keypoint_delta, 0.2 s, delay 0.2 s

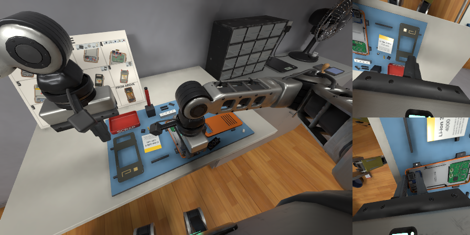R 34 375 200, 0 100 0, -40 0 92, 22. L -178 266 182, 0 100 0, -92 0 -40, 0. Base. Head -15 47. Camera 406, 0 74 68, 100 0 0

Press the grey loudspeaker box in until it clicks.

R500490500 B500500500 E499500
